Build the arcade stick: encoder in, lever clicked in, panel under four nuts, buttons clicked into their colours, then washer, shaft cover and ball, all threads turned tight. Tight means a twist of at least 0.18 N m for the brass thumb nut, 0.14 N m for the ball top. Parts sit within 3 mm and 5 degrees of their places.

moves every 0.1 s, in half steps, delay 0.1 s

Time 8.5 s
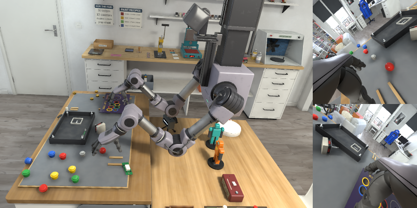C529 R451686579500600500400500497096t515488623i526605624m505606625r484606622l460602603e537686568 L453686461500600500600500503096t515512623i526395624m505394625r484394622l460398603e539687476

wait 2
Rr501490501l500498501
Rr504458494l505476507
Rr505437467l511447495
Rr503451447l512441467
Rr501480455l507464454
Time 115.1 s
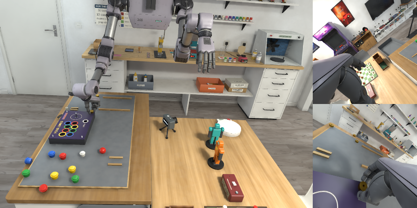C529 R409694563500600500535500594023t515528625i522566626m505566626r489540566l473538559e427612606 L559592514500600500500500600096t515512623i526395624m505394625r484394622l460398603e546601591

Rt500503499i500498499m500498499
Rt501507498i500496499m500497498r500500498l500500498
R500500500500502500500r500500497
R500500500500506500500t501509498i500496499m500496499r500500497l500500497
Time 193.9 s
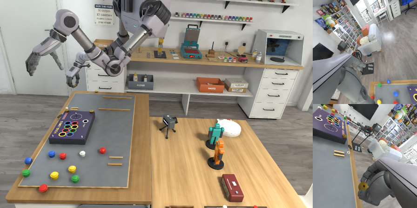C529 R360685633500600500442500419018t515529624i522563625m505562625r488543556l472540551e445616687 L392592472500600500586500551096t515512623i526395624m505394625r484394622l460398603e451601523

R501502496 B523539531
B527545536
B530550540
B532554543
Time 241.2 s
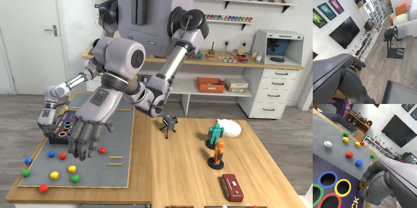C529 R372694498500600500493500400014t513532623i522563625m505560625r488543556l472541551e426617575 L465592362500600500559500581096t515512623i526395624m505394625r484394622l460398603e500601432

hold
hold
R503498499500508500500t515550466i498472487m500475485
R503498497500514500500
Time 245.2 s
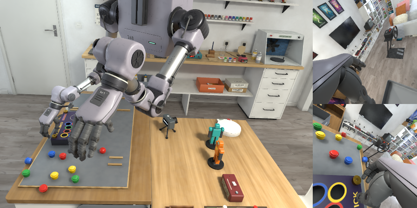C529 R371694499500600500452500412039t515520624i523574625m505574625r489540566l473538559e437620574 L465592362500600500559500581096t515512623i526395624m505394625r484394622l460398603e500601432

hold
hold
R507500492500498500500t500502500i500498500m500498500
R515500482500494500500t500506499i500497499m500497499
R520500479500484500500t500502500i500498500m500499500
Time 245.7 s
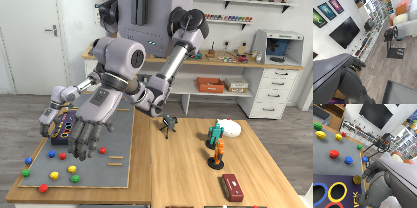C529 R372694498500600500453500412038t515520624i523573625m505573625r489540566l473538560e438620573 L465592362500600500559500581096t515512623i526395624m505394625r484394622l460398603e500601432

R522500486500476500500
R515498492500470500500
R508498496500466500500
R501498498498464499500
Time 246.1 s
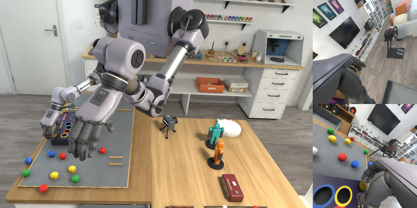C529 R376694496500600500468500405036t515522624i523572625m505573625r489540566l473538560e437620573 L465592362500600500559500581096t515512623i526395624m505394625r484394622l460398603e500601432

R500500500499466497500
R500500500501466498500
R498500499500466500500
R499500502500466500500
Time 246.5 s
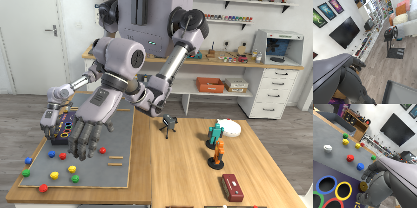C529 R376694495500600500497500400036t515522624i523572625m505573625r489540566l473538560e428619573 L465592362500600500559500581096t515512623i526395624m505394625r484394622l460398603e500601432

R499500502500468500500
R500500500501474498500
R500500500501482498500
R500500500500490500500
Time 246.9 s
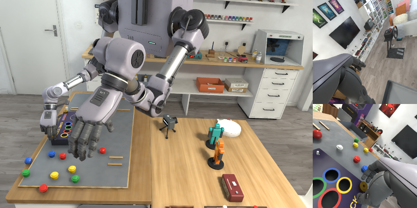C529 R376694496500600500517500401036t515522624i523572625m505573625r489540566l473538560e424618571 L465592362500600500559500581096t515512623i526395624m505394625r484394622l460398603e500601432

hold
hold
hold
R498500499500502500500t500503500i500496500m500497500
Rt500504500i499495500m500495500
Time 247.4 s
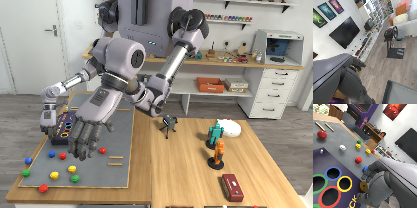C529 R376694496500600500521500402036t515522624i523572625m505573625r489540566l473538560e423618571 L465592362500600500559500581096t515512623i526395624m505394625r484394622l460398603e500601432

R500500500500502500500t500504500i499494500m500495500
Rt500504500i499494500m500495500
Rt500504500i499494500m500495500
R500500500500502500500t500504500i499494500m500495500
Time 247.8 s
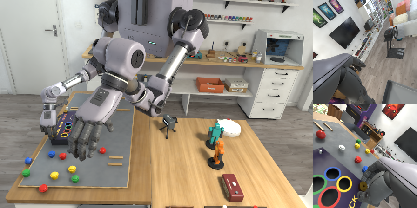C529 R376694496500600500520500402025t515526624i522565626m505567625r489540566l473538560e423618571 L465592362500600500559500581096t515512623i526395624m505394625r484394622l460398603e500601432

Rt500504500i500499499m500495500
Rt501509498i499493498m500495498
Rt503531487i499482493m500486492r500500498l500500498
R499500502500502500500t505540479i498476490m500480489r500500497
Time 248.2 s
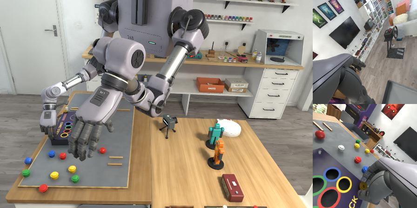C529 R376694495500600500519500402018t515530624i522563626m505563625r489540566l473538559e424618571 L465591362500600500559500581096t515512623i526395624m505394625r484394622l460398603e500601432

R499500502500508500500t505538480r500500497l500500497
R500498500500512500500t505537481r500500497
R498498499500514500500t506539479i498476489m500479489r500500497l500500498
R497498501500512500500t508544475i498474488m500476487r500500497l500500498
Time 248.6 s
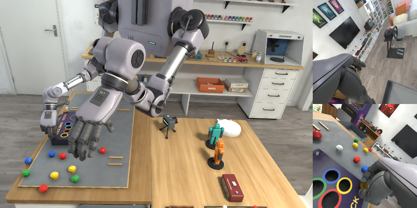C529 R376694496500600500512500401016t514531623i522561625m505563625r489540561l473538556e425618572 L465592362500600500559500581096t515512623i526395624m505394625r484394622l460398603e500601432

R497498501500514500500t509548470i498471486m500474485r500500497l500500498
R497498501500514500500t510549467i498470485m500473484r500501497l500501498
R497498501501514503500l500501498
R497498501501512503500r500501498l500501498
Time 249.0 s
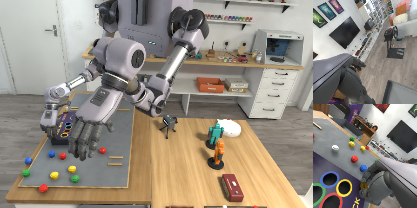C529 R376694496500600500502500400015t512532623i522561625m505563625r488541558l473539553e428618573 L465591362500600500559500581096t515512623i526395624m505394625r484394622l460398603e500601432

R496498501500508500500
R496498501
Rt513549467m500472484r500502499l500501499
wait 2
R496498501502506501500
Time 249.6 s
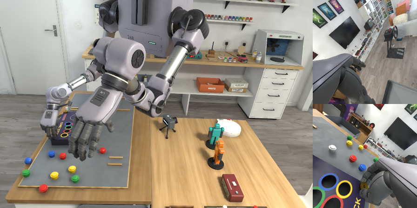C529 R377694496501600500498500400015t511532623i522561625m505563625r488543556l472540551e428619573 L465591362500600500559500581096t515512623i526395624m505394625r484394622l460398603e500601432

R496498501502512501500
R496498501499514502500
R496498501499512502500t515549467
R496498501500508500500
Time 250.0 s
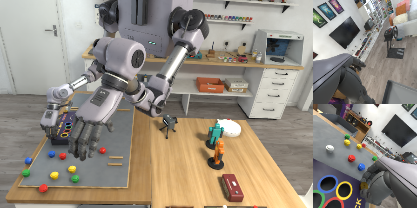C529 R377694496501600500492500400015t510532623i522561625m505563625r488543556l472540551e430619573 L465592362500600500559500581096t515512623i526395624m505394625r484394622l460398603e500601432

hold
hold
R496498501501508503500
R496498501501514503500
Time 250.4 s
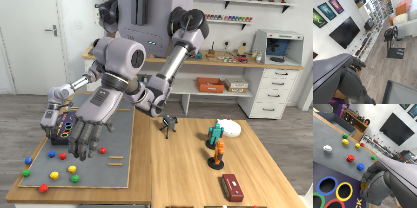C529 R377694495501600499488500401015t511532623i522561625m505563625r488543556l472540551e431619573 L465592362500600500559500581096t515512623i526395624m505394625r484394622l460398603e500601432

R496498501500516500500
R496498501500514500500t517549466
R496498501501510503500
hold
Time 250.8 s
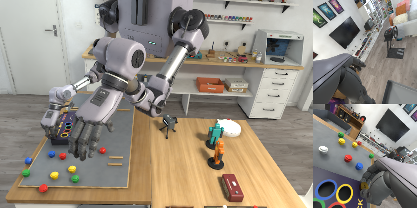C529 R377694495501600499479500402014t510532623i522560625m505563625r488543556l472540551e434620573 L465592362500600500559500581096t515512623i526395624m505394625r484394622l460398603e500601432

hold
R495498503500502500500t514542477i498478490m500478488
Rt505515495i499492497m500492497
Rt499500500i500501500m500499500
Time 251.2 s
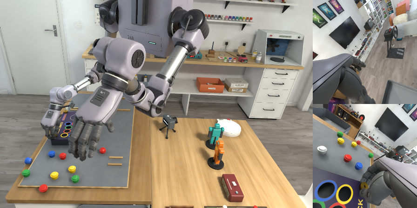C529 R377694495500600500479500402015t511532623i522560625m505563625r488543556l472540551e434620573 L465592362500600500559500581096t515512623i526395624m505394625r484394622l460398603e500601432

Rt499499500m500500499
Rm500500499
Rt501500499i500499499
Rt501498499i500500499m500503500
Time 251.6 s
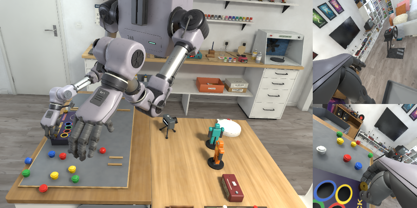C529 R376694495500600500478500402020t510529624i522564626m505565625r488543556l472540551e434620573 L465591362500600500559500581096t515512623i526395624m505394625r484394622l460398603e500601432

Rt502493500i500504500m500507501r500499503l500499502
Rt503492501i501508500m500508501r500498506l500499504
R500500500t503495501i501508499m500505500r500497507l500499505
R501498498i500503500m500501500r500498506l500499505
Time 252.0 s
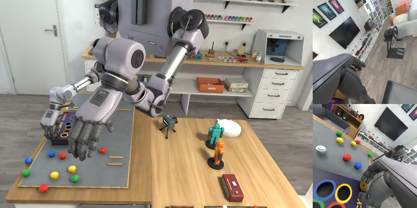C529 R376694496500600500478500403034t513523624i523570625m505572625r488541560l473539554e434620573 L465592362500600500559500581096t515512623i526395624m505394625r484394622l460398603e500601432

R500486500m500499500r500499504l500499504
R497474503
R484466516500492500500m500499500
R472464526500484500500r500500501
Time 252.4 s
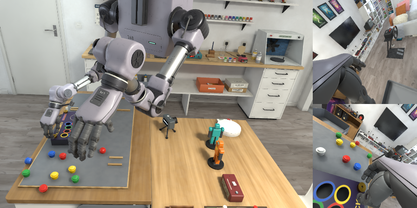C529 R376691496500600500478500403035t514522624i523572625m505572625r489540565l473538559e433619575 L465592362500600500559500581096t515512623i526395624m505394625r484394622l460398603e500601432

R469474530500484500500
R478492522501488498500
R488500511
hold
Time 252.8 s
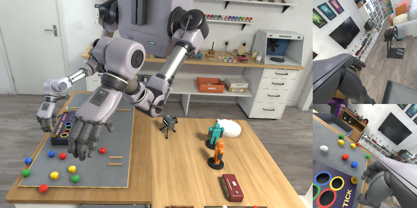C529 R370686501500600500489500401035t514522624i523572625m505571625r489540566l473538559e423613582 L465592362500600500559500581096t515512623i526395624m505394625r484394622l460398603e500601432

hold
hold
B498498497
B493492488
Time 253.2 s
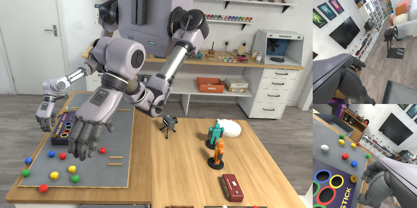C529 R370686502500600500488500401035t514522624i523572625m505571625r489540566l473538559e423613582 L465591362500600500559500581096t515512623i526395624m505394625r484394622l460398603e500601432

B485484475
B477476462
B469469451
B463463442
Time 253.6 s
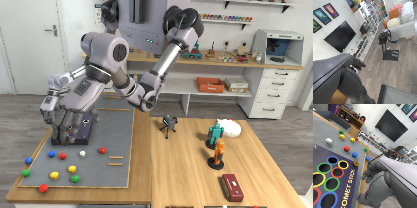C529 R367686523500600500480500402035t514522624i523572625m505571625r489540566l473538559e426613595 L450591377500600500566500576096t515512623i526395624m505394625r484394622l460398603e493601440

B458459433
B456457429
B453455426
R501500503 B452454425
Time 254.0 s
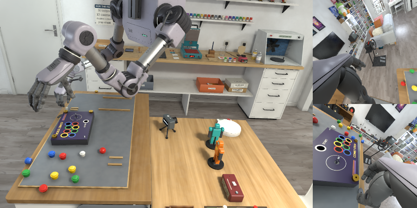C529 R368686575500600500461500408035t514522624i523572625m505571625r489540566l473538559e439613632 L419591415500600500579500561096t515512623i526395624m505394625r484394622l460398603e475601467

B454456428
B456458430
B462463439
B468468448
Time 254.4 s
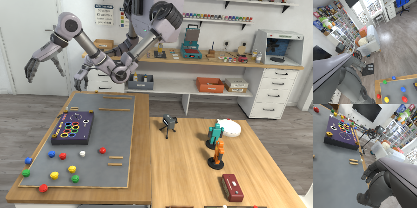C529 R381686631500600500442500419035t514522624i523572625m505571625r489540566l473538559e463613671 L396592463500600500591500542096t515512623i526395624m505394625r484394622l460398603e461601502

B475474458
B482481471
B490489483
hold
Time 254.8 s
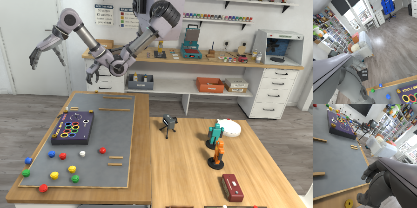C529 R392686658500600500433500426035t514522624i523572625m505571625r489540566l473538559e481613691 L388592489500600500595500532096t515512623i526395624m505394625r484394622l460398603e457601524

hold
hold
hold
hold
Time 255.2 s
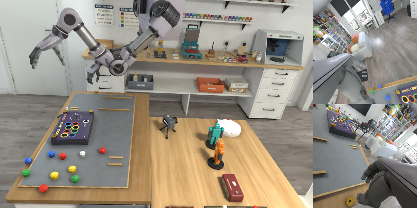C529 R392686659500600500433500426035t514522624i523572625m505571625r489540566l473538559e482613692 L388592490500600500595500531096t515512623i526395624m505394625r484394622l460398603e457601526

hold
R501510504
R501522511
R502538520500502500500
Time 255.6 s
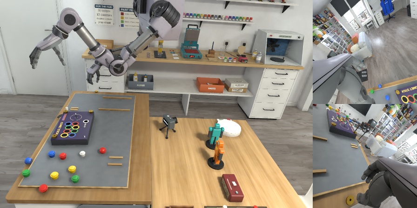C529 R392688660500600500433500426035t514522624i523572625m505571625r489540566l473538559e482613692 L388592490500600500595500531096t515512623i526395624m505394625r484394622l460398603e457601526

R502550526
R501544522
R500528513
R500514506
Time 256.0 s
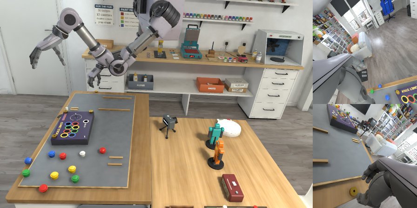C529 R393697664500600500432500427035t514522624i523572625m505571625r489540566l473538559e480614691 L388592490500600500595500531096t515512623i526395624m505394625r484394622l460398603e457601526

hold
R499500502
hold
R500500500
hold
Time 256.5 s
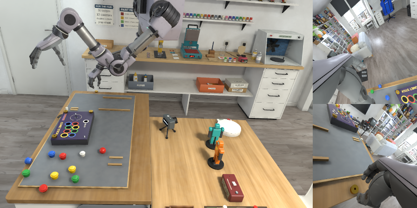C529 R393698664500600500432500427035t514522624i523572625m505571625r489540566l473538559e480614690 L388592490500600500595500531096t515512623i526395624m505394625r484394622l460398603e457601526

hold
hold
hold
R499500497
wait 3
R503510497
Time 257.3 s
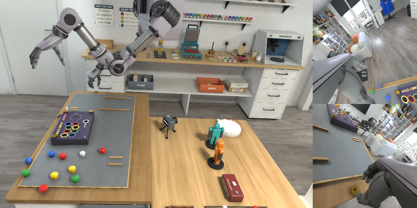C529 R392698664500600500432500427035t514522624i523572625m505571625r489540566l473538559e480615690 L388592490500600500595500531096t515512623i526395624m505394625r484394622l460398603e457601526

R506522494
R508534494
R508540496
R505536497
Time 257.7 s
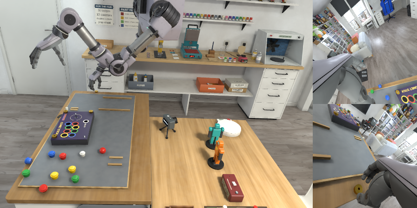C529 R394703663500600500432500427035t514522624i523572625m505571625r489540566l473538559e479616687 L388592490500600500595500531096t515512623i526395624m505394625r484394622l460398603e457601526

R501526498
R500514500
R500504500
hold
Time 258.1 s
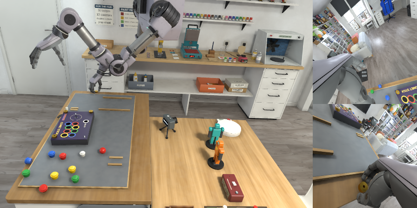C529 R394708663500600500432500427035t514522624i523572625m505571625r489540566l473538559e478618684 L388592490500600500595500531096t515512623i526395624m505394625r484394622l460398603e457601526

hold
Rt501501501i500498500m500498500
Rt501504501i500495500m500495500
Ri500495500m500495500
Rt500506500i499495500m500495500
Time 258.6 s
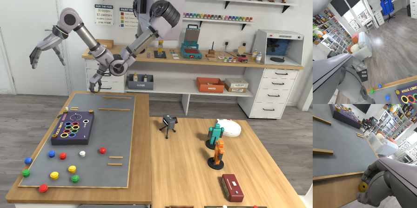C529 R394708663500600500432500427029t515524625i522568625m505568625r489540566l473538559e478618684 L388592490500600500595500531096t515512623i526395624m505394625r484394622l460398603e457601526

Rt500506500i499495500m500495500
Rt500506500i499495500m500495500
Rt500503500i499494500m500498500
Rt500504499i500498499
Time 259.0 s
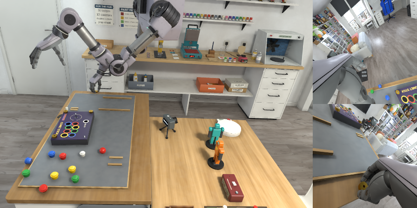C529 R394708663500600500432500427020t515528625i522563626m505563626r489540566l473538559e478618684 L388592490500600500595500531096t515512623i526395624m505394625r484394622l460398603e457601526

Rt501510497i500497498m500496498r500500499l500500499
Rt501515495i500495498m500494497r500500497l500500497
R500498500t501516495i499493498m500493497
R500482500m500492497r500500497l500500498
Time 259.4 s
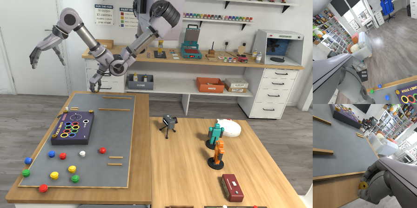C529 R394708663500600500432500427018t515531624i522563625m505564625r489540564l473538557e478618684 L388592490500600500595500531096t515512623i526395624m505394625r484394622l460398603e457601526

R501460498500502500500t501514496i499492498r500500497l500500498
R507440485500512500500r500500497l500500498
R515422467500520500500
R523422451500528500500r500501497l500501498
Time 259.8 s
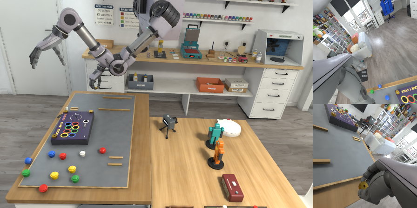C529 R396696659500600500426500432017t515531624i522562625m505563625r489540560l473538554e486616688 L388592490500600500595500531096t515512623i526395624m505394625r484394622l460398603e457601526

R523424444500532500500
R520438452500528500500
R515460469500518500500r500501498l500501498
R507480485500510500500
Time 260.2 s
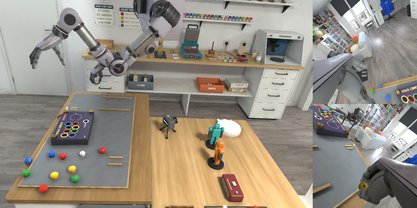C529 R400682650500600500415500448017t515531624i522562625m505563625r488541557l473539552e497617682 L388591490500600500595500531096t515512623i526395624m505394625r484394622l460398603e457601526

R502494494
Rr500501499l500501499
hold
B500501501
B502506507
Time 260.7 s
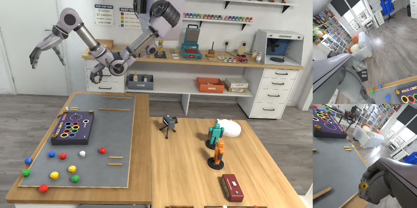C529 R400682649500600500414500449017t515531624i522562625m505563625r488543556l472540551e497617681 L388592490500600500595500531096t515512623i526395624m505394625r484394622l460398603e457601526

B505515517
B508526529
B511537542
B513546552
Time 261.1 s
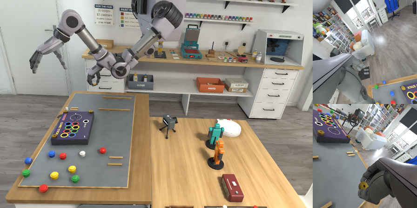C529 R397682630500600500418500442017t515531624i522562625m505563625r488543556l472540551e491617669 L397592470500600500592500539096t515512623i526395624m505394625r484394622l460398603e463601511

B515553560
B516558566
B517561570
B517565573
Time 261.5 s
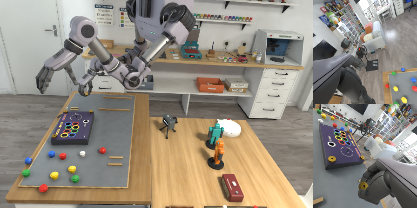C529 R394681589500600500429500429017t515531624i522562625m505563625r488543556l472540551e482617648 L422592431500600500584500554096t515512623i526395624m505394625r484394622l460398603e477601487

B517563571
B516561569
B515557566
B514552559
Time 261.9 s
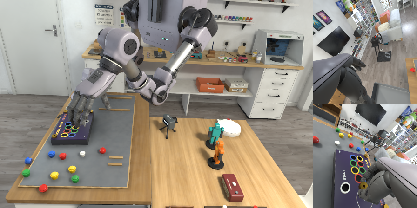C529 R403682530500600500448500415017t515531624i522562625m505563625r488543556l472540551e473617604 L467591384500600500569500572096t515512623i526395624m505394625r484394622l460398603e511601448

B512544550
B510534539
B508525530
B505514517
